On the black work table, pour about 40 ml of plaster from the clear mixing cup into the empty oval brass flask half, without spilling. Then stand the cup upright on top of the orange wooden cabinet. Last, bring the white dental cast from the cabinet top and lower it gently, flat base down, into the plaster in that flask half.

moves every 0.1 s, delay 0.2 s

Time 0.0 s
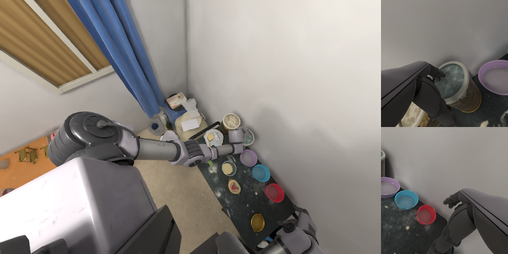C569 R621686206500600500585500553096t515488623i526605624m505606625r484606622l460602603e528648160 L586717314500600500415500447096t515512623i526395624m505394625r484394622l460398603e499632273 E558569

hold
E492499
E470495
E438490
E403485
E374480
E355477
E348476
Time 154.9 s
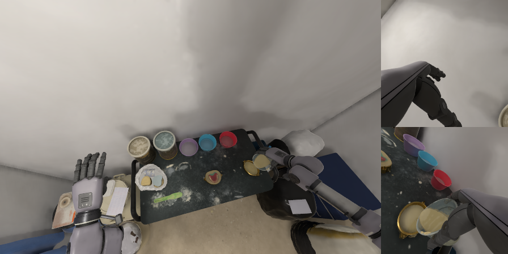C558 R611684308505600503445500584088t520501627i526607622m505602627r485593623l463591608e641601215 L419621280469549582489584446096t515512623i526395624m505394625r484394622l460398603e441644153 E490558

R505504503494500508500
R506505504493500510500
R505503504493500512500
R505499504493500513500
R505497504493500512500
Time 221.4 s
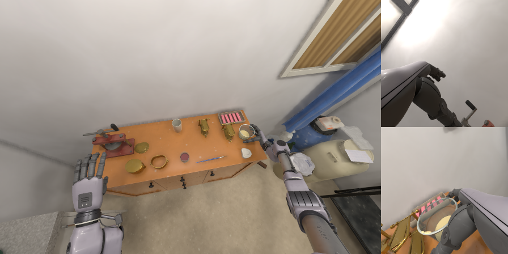C558 R600697359424548544550499587096t515475617i528621614m505618618r483618614l458611597e602634250 L417621281470549582489584446096t515512623i526395624m505394625r484394622l460398603e438644153 E490558

Ri500497503l500501499
hold
hold
hold
hold
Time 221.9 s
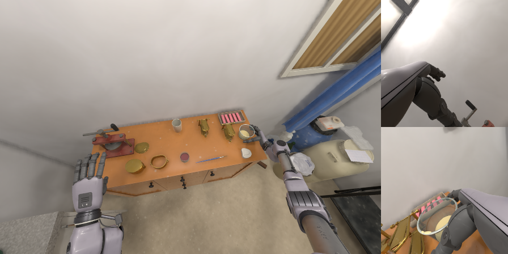C558 R600697359424548544550499587096t516477617i527618617m505618618r483618614l458613595e602634250 L417621281470549582489584446096t515512623i526395624m505394625r484394622l460398603e438644153 E490558

hold
R502499499
R508495495
R516489491
R525479486
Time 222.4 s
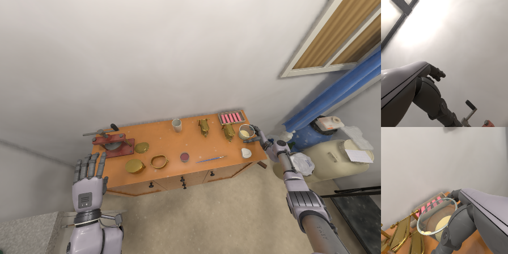C558 R601696358424548544550499587096t516477617i527618617m505618618r483618614l458613595e603634249 L417621281470549582489584446096t515512623i526395624m505394625r484394622l460398603e438644153 E490558

R529469484499501500500
R529461480498503498500
R522461480496505496500
R509472485496507495500
R498484491496508495500
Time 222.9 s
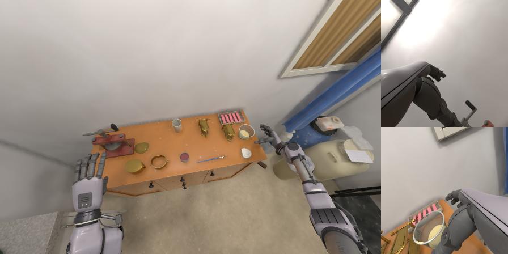C558 R615681349428552546553500585096t516477617i527618617m505618618r483618614l458613595e619628232 L417621280470549582489584446096t515512623i526395624m505394625r484394622l460398603e438644153 E490558

R493492494496508495500
R493493494495509494500
R492493493494510493500
R490493492493512491500
R489494491492514491500
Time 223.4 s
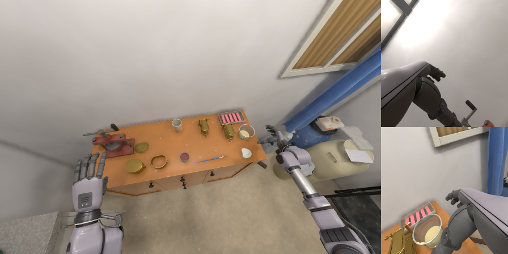C558 R613675345441564550565501576096t516477617i527618617m505618618r483618614l458613595e617632222 L417621281470549582489584446096t515512623i526395624m505394625r484394622l460398603e438644153 E490558

R490495491491514491500
R490497492489514491500
R489498492489514491500
R488498492488514492500
R489499491488514493500
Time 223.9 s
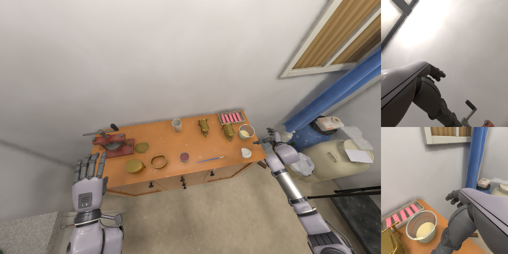C558 R609673341466580549582500557096t516477617i527618617m505618618r483618614l458613595e608639220 L417621281470549582489584446096t515512623i526395624m505394625r484394622l460398603e439644153 E490558

R490499492487514494500
R489500493486514494500
R488500493486514494500
R489502493486513495500
R490506492486513496500
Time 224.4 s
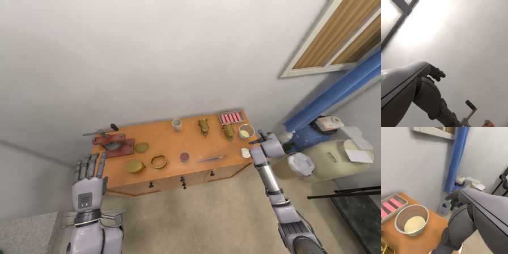C558 R604673336487592536594501533096t516477617i527618617m505618618r483618614l458613595e589648229 L417621281470548582489584446096t515512623i526395624m505394625r484394622l460398603e439644153 E490558

R490510493485514497500
R489515493485514498500
R489518494485513499500
R491519494487512499500
R493517494488511499500
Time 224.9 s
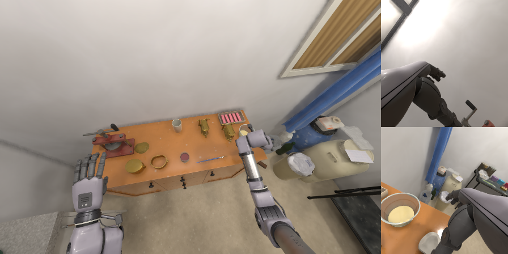C558 R599679331497599514600501509096t516477617i527618617m505618618r483618614l458613595e573649241 L417621281470548582489584446096t515512623i526395624m505394625r484394622l460398603e439644153 E490558

R494513495491509499500
R496508497494506499500
R498505499
hold
hold
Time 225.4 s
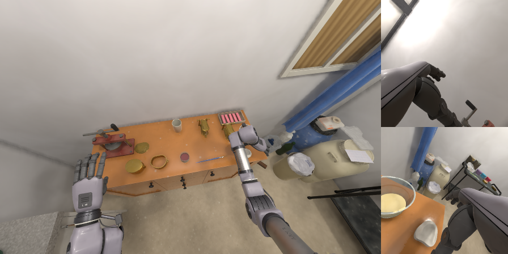C558 R597685328500600500600500495096t516477617i527618617m505618618r483618614l458613595e567647248 L417621281470549582489584446096t515512623i526395624m505394625r484394622l460398603e439644153 E490558

Rl500500501
Ri500499500
Rt499502501i500496502m500498501r501489504l501498502
Rt500506504i499492505m500494504r504454501l505478510
Rt500510505i499490506m500490506r506431479l513441503
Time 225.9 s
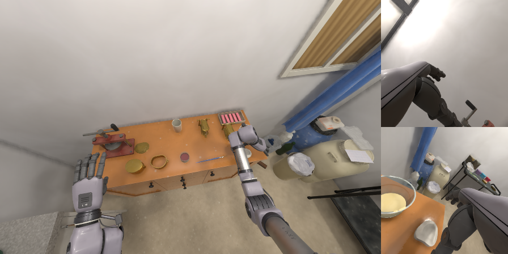C558 R597685328500600500600500495096t515477617i527616618m505618618r483616615l458613596e567647248 L417621281470549582489584446096t515512623i526395624m505394625r484394622l460398603e438644153 E490558

Rt500511505i499491505m500490506r505437454l514429473
Rt500506503r502466453l510450457
Rl503481464
hold
Rr500500496l500499494
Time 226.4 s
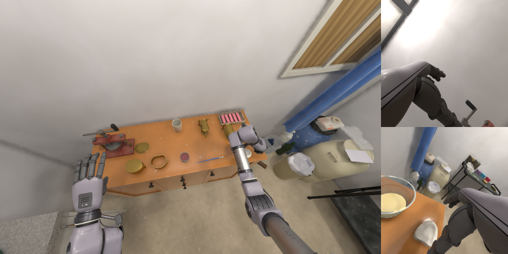C558 R597685328500600500600500495096t515488623i526606624m505607625r489540570l473538566e567647248 L417621281470549582489584446096t515512623i526395624m505394625r484394622l460398603e438644153 E490558

Ri500499501l500500496
R501506499t500503501i499493501m500496500
R501515499t500507501i499492501m500493500
R501524499t500510501i499492500m500490500
R500531500t500506501i500500499m500499500
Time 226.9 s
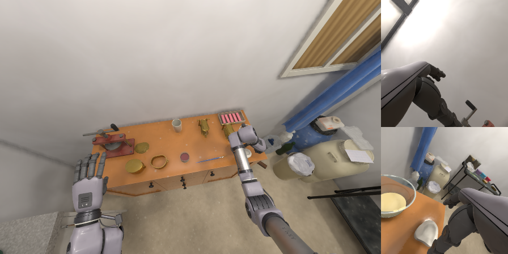C558 R597688328500600500600500495094t515491624i525597627m505603625r489540566l473537560e567647247 L417621281470549582489584446096t515512623i526395624m505394625r484394622l460398603e438644153 E490558

R500532500t500504501m500497500r500500499l500500499
R500530499t499501500i500505499r500499500l500501500
R500524500500500500500t499503500i500499500m500496500r500500501
R500521500i500497500m500496500r500500501
R500514500
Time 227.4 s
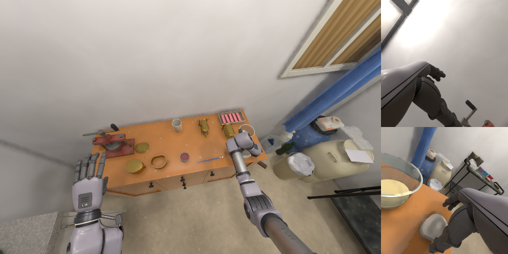C558 R597703328500600500600500495084t515498625i525598626m505597625r489540566l473538559e566647248 L417621280470549582489584446096t515512623i526395624m505394625r484394622l460398603e438644153 E490558

Ri500497500l500499500
R500501500t500504500i500501500m500498500r500500499
Rt500500499m500499500
Rt501500500i500501500
Rt500504501i500496500m500497500r500500499l500500499
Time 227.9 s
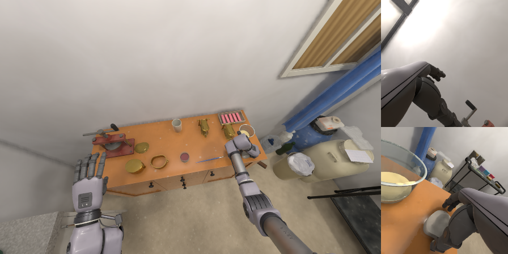C558 R597707328500600500600500495077t515502625i525595626m505593625r489540566l473537560e565647248 L417621281470549582489584446096t515512623i526395624m505394625r484394622l460398603e438644153 E490558

Rt500503500i500499500r500500501l500501500
Rt500503500i500497500m500495500r500500501
Ri500497499m500495500
Rt500503500i500497500m500495500
Ri500497500m500495500
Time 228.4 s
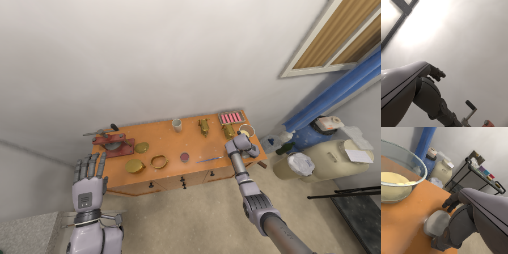C558 R597706328500600500600500495070t515504625i525591626m505588625r489540566l473538560e565647248 L417621281470549582489584446096t515512623i526395624m505394625r484394622l460398603e438644153 E490558

Ri500495500m500495500
Rt500503500i500496500m500495500
Ri500497500m500495500
Rt500498500i500496500m500499500
hold
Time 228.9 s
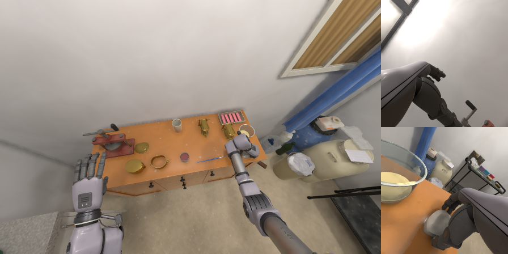C558 R597706328500600500600500495062t515507625i524586626m505582626r489540566l473538560e565647248 L417621281470549582489584446096t515512623i526395624m505394625r484394622l460398603e438644153 E490558

Ri500496500m500501500
Ri500495500
Rt500499500
Ri500495500
Rt500501500i500499500m500499500
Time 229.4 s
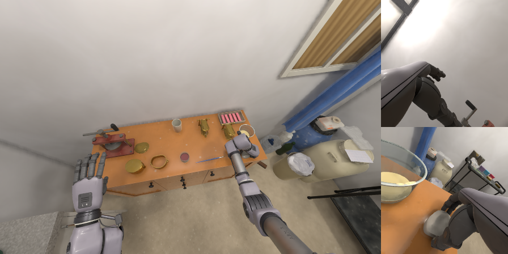C558 R597706328500600500600500495061t515505625i523580626m505582626r489540566l473538560e565647248 L417621281470549582489584446096t515512623i526395624m505394625r484394622l460398603e438644153 E490558

Rt500507500i500497499m500496499r500500498l500500499
Rt501513500i500495499m500493499r500500497l500500497
Rt501514499i500494499
Rt501514499i499492499m500493499r500500497
Ri499491499r500500497l500500498
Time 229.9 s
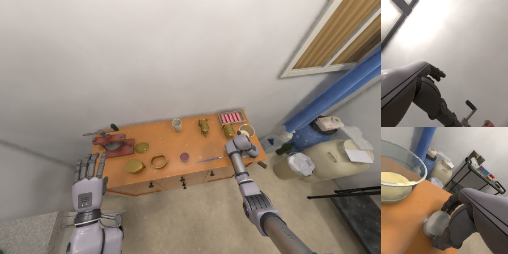C558 R597707328500600500600500495057t515507625i523579625m505580625r489540564l473538557e565647248 L417621281470549582489584446096t515512623i526395624m505394625r484394622l460398603e438644153 E490558

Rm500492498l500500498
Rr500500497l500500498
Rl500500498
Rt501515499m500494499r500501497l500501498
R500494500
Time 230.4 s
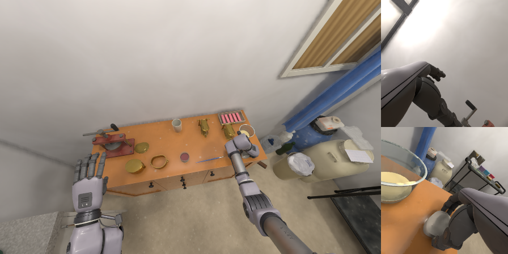C558 R597707328500600500600500495057t515506624i523578625m505579625r489540560l473538555e565647248 L417621281470549582489584446096t515512623i526395624m505394625r484394622l460398603e438644153 E490558

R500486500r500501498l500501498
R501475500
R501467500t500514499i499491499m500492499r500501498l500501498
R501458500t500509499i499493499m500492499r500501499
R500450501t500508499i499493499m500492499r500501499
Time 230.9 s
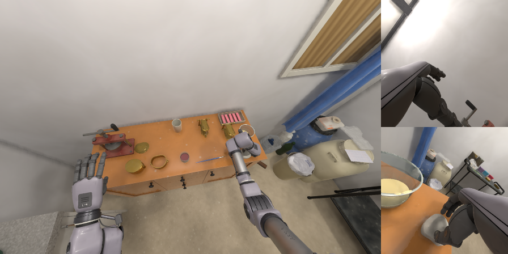C558 R597697328500600500600500495036t516521623i523570624m505573624r488541557l472539552e567647247 L417621281470549582489584446096t515512623i526395624m505394625r484394622l460398603e438644153 E490558

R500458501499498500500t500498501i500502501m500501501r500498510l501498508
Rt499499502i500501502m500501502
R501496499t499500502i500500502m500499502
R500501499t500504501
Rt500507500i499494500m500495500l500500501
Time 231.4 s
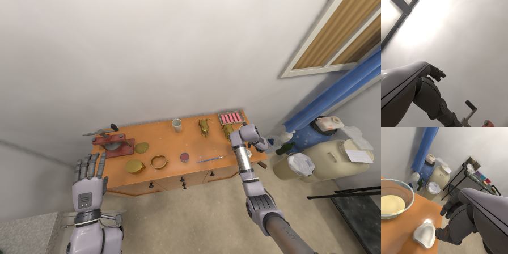C558 R597682328500600499600500497029t515524625i522567626m505568625r489540566l473538559e568647248 L417621280470549582489584446096t515512623i526395624m505394625r484394622l460398603e438644153 E490558

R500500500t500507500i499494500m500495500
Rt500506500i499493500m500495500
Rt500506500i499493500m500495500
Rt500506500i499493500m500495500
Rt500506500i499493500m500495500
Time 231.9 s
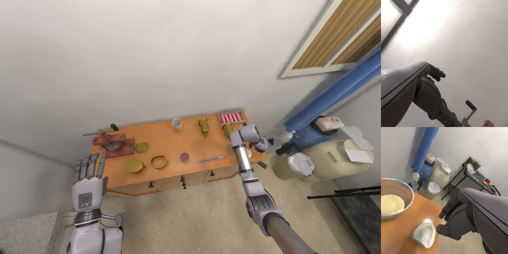C558 R597682328500600499600500497011t515533625i521558626m505561625r489540566l473538560e568647248 L417621281470549582489584446096t515512623i526395624m505394625r484394622l460398603e438644153 E490558

Rt500502500i500498500m500499500
R500502500500502500500t500496499i501508499m500504499
R500506500500504500500t500491500i501512500m500508500
R499508500501506500500t500489500i501510499m500510500
R499507499501506500500t500488500i501514499m500511500
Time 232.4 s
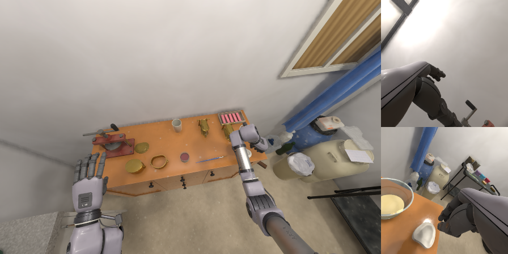C558 R598683328500600499600500494011t515534624i521558626m505561625r489540566l473538560e568646248 L417621281470549582489584446096t515512623i526395624m505394625r484394622l460398603e438644153 E490558

R500505499t500488500i501513499m500511500
R500502500500502500500t500488500i501514500m500511500
Rt500488500i501512500m500511500
Rt500488500i501511500m500511500
Rt500488500i501511500m500512500
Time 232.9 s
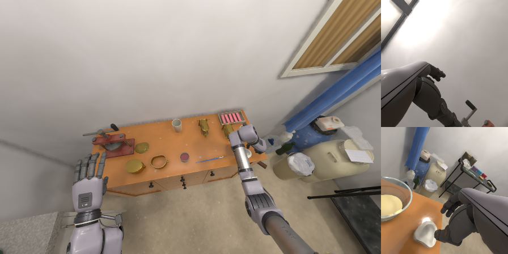C558 R597685328500600500599500488047t515516625i523578625m505578625r489540566l473538560e567646249 L417621281470549582489584446096t515512623i526395624m505394625r484394622l460398603e438644153 E490558

Rt500488500i501511500m500512500
Rt500489500i501511500m500511500
Rt500489500i501511500m500511500
Rt500489499i501508500m500511500
Rt500492499i501505500m500505500
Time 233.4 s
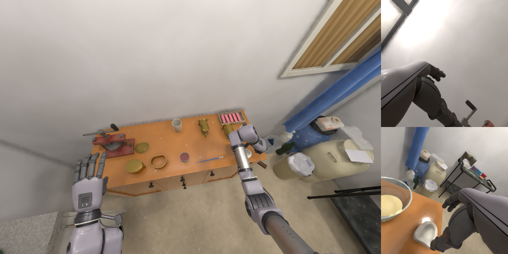C558 R597685328500600500599500488082t515498625i525596626m505596625r489540566l473538560e567646249 L417621281470549582489584446096t515512623i526395624m505394625r484394622l460398603e438644153 E490558

R500506500t500503500i500495500m500495500
R500515500i500495500m500495500
R500525499t500505500m500495500
R499531499t500503500i500498500m500497500
R499532500t500503500
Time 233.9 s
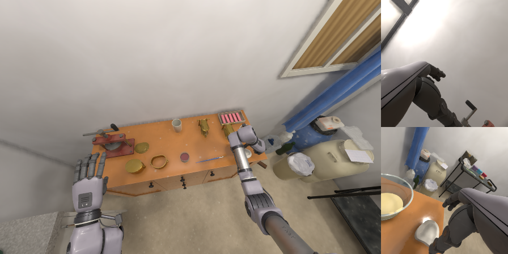C558 R597691327500600500599500488083t515497625i525595626m505596625r489540566l473538560e567646249 L417621281470549582489584446096t515512623i526395624m505394625r484394622l460398603e438644153 E490558

R499529500t500504501i500497500m500498500r500500499l500500499
R500525500t500501500i500499500r500500501l500499500
R501520500m500499500r500500501l500499500
R501513500t500505500i500498500m500497500r500500499l500500499
R500506500t500499500i500501500m500500499r500500499l500501500
